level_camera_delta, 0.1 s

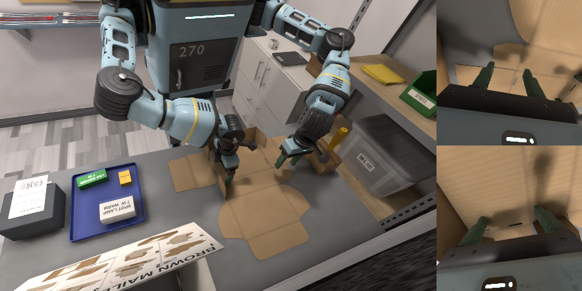R 93 658 441, 1 100 0, 36 0 -93, 99. L 324 621 461, -10 99 -3, -93 -10 -35, 60. Base. Camera 673, 9 76 64, 99 -12 0

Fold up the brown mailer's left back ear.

R498516504500500500501 L513500494500500501500 B500500500
